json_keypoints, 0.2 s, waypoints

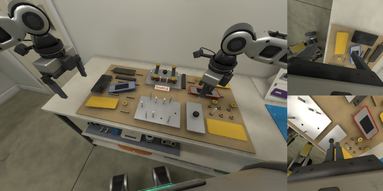R 356 -295 150, 0 -1 -100, 60 -80 1, 7. L 454 197 192, 0 1 -100, 92 -39 0, 110. Base. Head -10 50. Camera 116 -13 476, 63 -11 -77, -17 -99 0
{"right": {"points": [356.6, -293.7, 269.9, 348.5, -284.7, 149.8, 364.5, -305.8, 150.0]}, "left": {"points": [453.9, 195.9, 311.9, 513.9, 171.1, 191.9, 394.3, 222.0, 192.0]}, "base": [0.0, 0.0, 0.000], "head": [-0.169, 0.871]}

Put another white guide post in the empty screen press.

{"right": {"points": [350.4, -234.4, 270.5, 344.0, -227.2, 150.4, 356.1, -243.1, 150.5]}, "left": {"points": [453.8, 196.2, 312.2, 513.8, 171.3, 192.2, 394.2, 222.2, 192.2]}}
